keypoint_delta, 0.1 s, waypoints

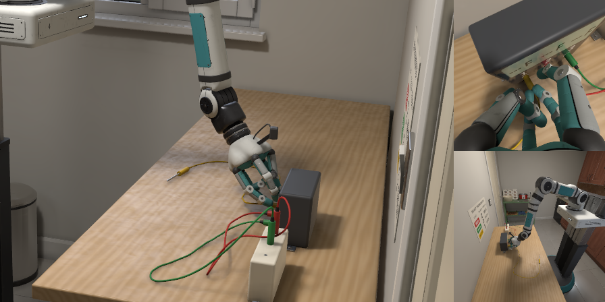R 140 610 1561, 53 75 -40, -82 57 -2, 21, tips 0 29 100, 33 -11 147, 9 10 148, -8 12 149, -33 -11 147. Camera 658, 2 31 95, 100 -6 0

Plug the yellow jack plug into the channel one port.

R502500499490506499516489500t500499500i500501500m494494496r507492495l500500500
